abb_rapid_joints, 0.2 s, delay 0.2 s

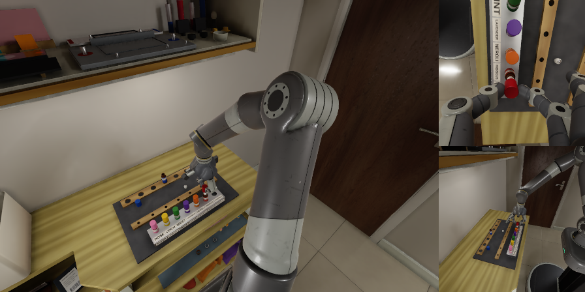R joints 60 31 49 119 -47 48 -7, 514 -149 135, 6 0 -100, 100 7 6, 18, tips 0 -23 175, 30 97 176, 0 18 178, -30 96 176. Torso joints 762. Base. Camera 10 109 841, 64 -42 -64, -56 -83 0
MoveAbsJ [60.4,31.0,49.3,118.7,-46.7,48.3,-7.0], vmax, fine, tool0;
g_MoveTo 18.0;
Set_thumb [0.0,-22.9,175.5];
Set_index [30.3,97.2,175.7];
Set_middle [0.0,18.4,177.9];
Set_ring [-30.3,95.6,176.3];
Set_torso [761.7];
Set_base [0.0,0.0,0.0];

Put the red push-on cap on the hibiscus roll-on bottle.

MoveAbsJ [58.0,33.3,46.5,118.8,-48.6,45.9,-4.2], vmax, fine, tool0;
g_MoveTo 3.3;
Set_thumb [0.0,-14.0,172.1];
Set_index [30.3,96.8,175.9];
Set_middle [0.0,4.6,173.1];
Set_ring [-30.3,95.5,176.3];
Set_base [0.1,0.0,0.0];
